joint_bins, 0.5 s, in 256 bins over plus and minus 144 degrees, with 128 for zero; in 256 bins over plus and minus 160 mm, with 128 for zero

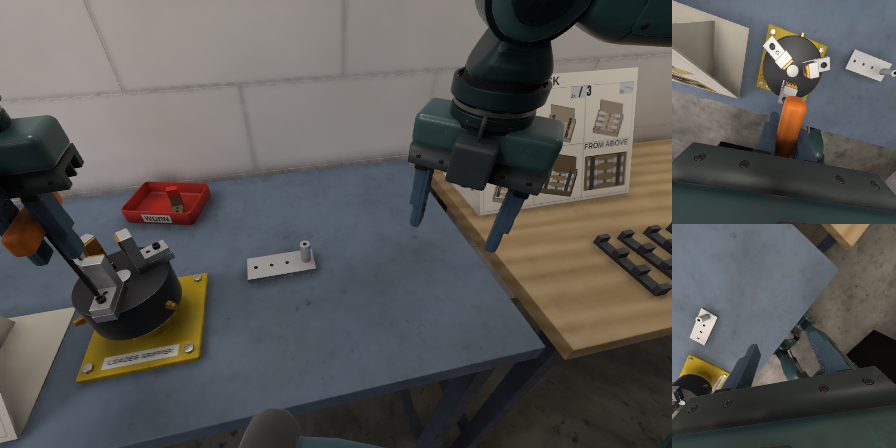R joints 124 51 -101 122 116 -93 109, 347 -182 226, 1 -1 -100, -63 -78 0, 70. L joints 132 53 -114 116 117 -90 64, 382 222 226, 0 -1 -100, 13 -99 1, 18. Torso joints 381. Base. Head -10 41. Camera 112 -14 457, 74 -13 -66, -17 -99 0

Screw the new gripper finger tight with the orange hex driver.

128 128 128 128 128 128 128 161 133 125 121 127 131 132 182 1 128 128 128 128 128 128
